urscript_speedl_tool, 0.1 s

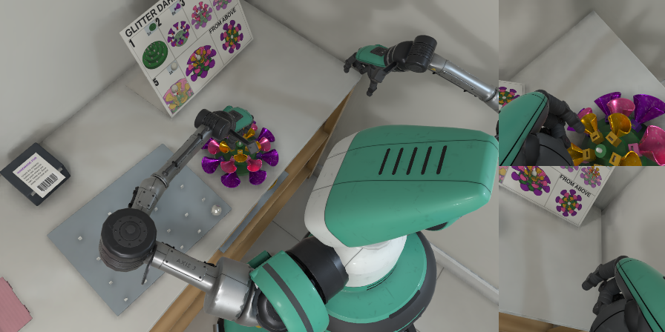R 362 906 715, 1 100 0, -59 1 81, 52, tips 15 1 125, 15 92 126, 6 43 74, -10 40 66, -22 39 59. L 52 1026 592, 0 100 1, -56 1 -83, 29, tips 15 -16 124, 15 -77 125, 6 -44 74, -10 -41 66, -21 -39 59. Camera 1938, 7 89 44, 100 -8 0

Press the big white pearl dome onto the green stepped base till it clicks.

speedl(in_tool([0.000, 0.000, 0.000, 0.00, 0.00, 0.00]), a=5) # right
rq_move(118) # right
set_thumb([0.000, 0.000, 0.000]) # right
set_index([0.000, 0.000, 0.000]) # right
set_middle([0.000, 0.000, 0.000]) # right
set_ring([0.000, 0.000, 0.000]) # right
set_little([0.000, 0.000, 0.000]) # right
speedl(in_tool([0.060, 0.174, -0.014, 0.00, 0.00, 0.00]), a=5) # left
rq_move(176) # left
set_thumb([0.000, 0.000, 0.000]) # left
set_index([0.000, 0.000, 0.000]) # left
set_middle([0.000, 0.000, 0.000]) # left
set_ring([0.000, 0.000, 0.000]) # left
set_little([0.000, 0.000, 0.000]) # left
